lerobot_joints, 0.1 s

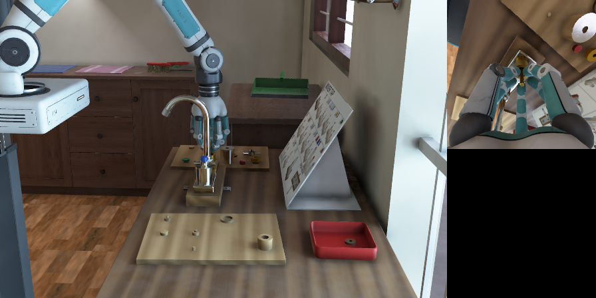R joints -25 35 110 0 35 41, 514 212 906, 0 0 -100, 96 -29 0, 21, tips 0 -17 147, 17 -5 147, 12 16 146, -11 15 147, -17 -5 146. Torso joints 736. Base. Camera 678 -1242 1352, -8 95 -30, 100 8 0
{"j1.pos": -24.9, "j2.pos": 35.4, "j3.pos": 109.9, "j4.pos": 0.5, "j5.pos": 34.6, "j6.pos": 41.0, "grip.pos": 14, "thumb_x.pos": 0.0, "thumb_y.pos": -17.3, "thumb_z.pos": 146.5, "index_x.pos": 17.0, "index_y.pos": -5.4, "index_z.pos": 146.5, "middle_x.pos": 11.6, "middle_y.pos": 15.8, "middle_z.pos": 146.5, "ring_x.pos": -11.5, "ring_y.pos": 15.5, "ring_z.pos": 146.6, "little_x.pos": -16.9, "little_y.pos": -5.5, "little_z.pos": 146.5, "t1.pos": 736.5, "forward.pos": 0.0, "left.pos": 0.0, "turn_left.pos": 0.0}

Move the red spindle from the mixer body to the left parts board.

{"j1.pos": -24.8, "j2.pos": 35.4, "j3.pos": 109.9, "j4.pos": 0.5, "j5.pos": 34.6, "j6.pos": 41.0, "grip.pos": 8, "thumb_x.pos": 0.0, "thumb_y.pos": -12.3, "thumb_z.pos": 146.5, "index_x.pos": 12.0, "index_y.pos": -4.4, "index_z.pos": 146.5, "middle_x.pos": 8.6, "middle_y.pos": 11.8, "middle_z.pos": 146.5, "ring_x.pos": -8.4, "ring_y.pos": 11.5, "ring_z.pos": 146.6, "little_x.pos": -12.8, "little_y.pos": -3.8, "little_z.pos": 146.6, "t1.pos": 736.5, "forward.pos": 0.2, "left.pos": 0.0, "turn_left.pos": 0.0}
